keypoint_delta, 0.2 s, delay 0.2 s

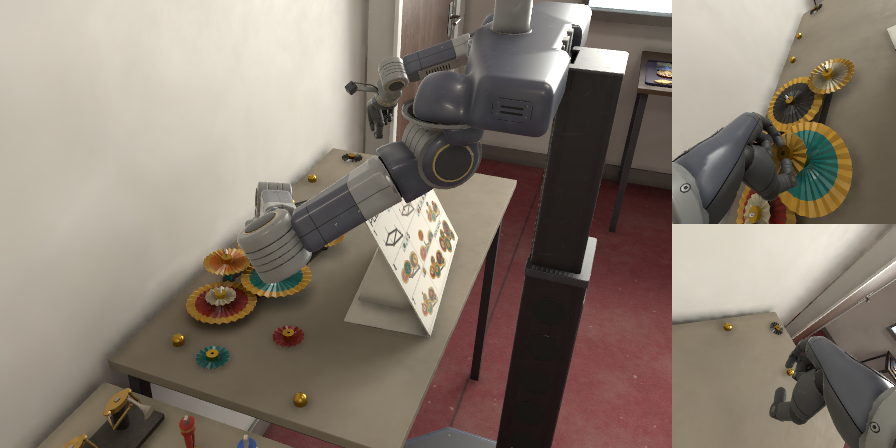R 109 733 1745, 0 100 0, -16 0 99, 19, tips 17 23 106, 17 71 108, 6 44 74, -10 40 66, -22 39 60. L -142 839 1296, 0 100 0, 29 0 -96, 10, tips 18 -29 107, 18 -63 108, 6 -45 63, -10 -43 56, -22 -42 51. Base. Camera 1735, 0 50 86, 100 0 0

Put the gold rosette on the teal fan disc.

R500500500501500495500500504t500500500i500500500m500500500r500500500l500500500 L501507501497500510502500491t500496497i501507497m500501500r500500500l500500500 B500500500
